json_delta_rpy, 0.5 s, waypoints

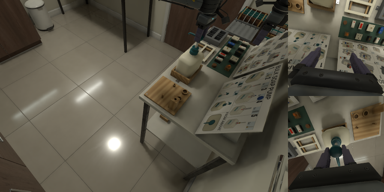R 222 -57 1041, 1 0 -100, -10 -100 0, 38. L 458 73 1090, 0 0 -100, 0 100 0, 94. Base. Camera 422 -800 1505, -32 47 -82, 78 63 6

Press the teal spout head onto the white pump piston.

{"right": {"position": {"x": -0.8, "y": -0.9, "z": 26.2}, "rotation": {"roll": -0.1, "pitch": 0.2, "yaw": 0.2}, "grip": 0.32}, "left": {"position": {"x": -0.3, "y": 0.4, "z": 0.8}}, "base": {"forward": -0.2, "left": -0.1, "turn_left": 0.0}}
